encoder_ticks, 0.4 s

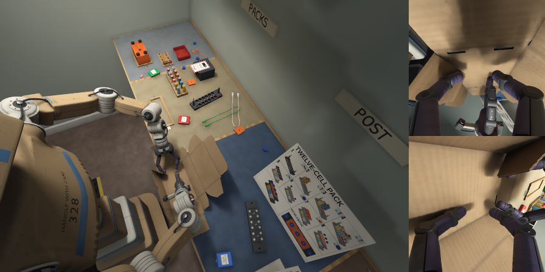R joints 38 7 -35 63 -63 -27 10, 435 8 883, 13 67 -73, -1 74 68, 35, tips 0 -25 146, 0 27 147. L joints 58 24 -73 68 -61 5 -62, 412 80 887, -5 -62 -78, 100 -8 0, 44, tips 0 32 146, 0 -29 146. Torso joints 602. Base. Camera 382 -320 1869, 24 44 -86, 90 -43 3
2477,2123,1645,2769,1327,1746,2163,35,0,-25,146,0,27,147,2705,2321,1223,2820,1351,2109,1343,44,0,32,146,0,-29,146,602,0,0,2048

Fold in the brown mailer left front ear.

2472,2123,1642,2760,1335,1749,2153,53,0,-43,148,0,28,147,2697,2308,1217,2831,1354,2099,1346,44,0,32,147,0,-30,147,602,0,0,2048
